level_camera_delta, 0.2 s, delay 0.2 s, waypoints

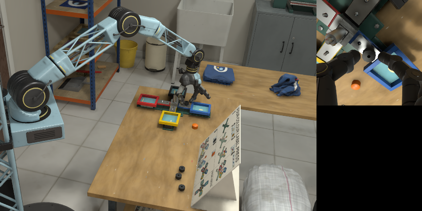R 231 1041 1790, -3 100 -2, 87 3 49, 33, tips 0 -29 175, 30 122 160, 0 27 178, -30 125 157. Base. Camera 1117, 4 52 85, 100 -7 0

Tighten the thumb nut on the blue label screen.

R500503500500452500499t500500500i500503497m500500500r500499501 B500500500
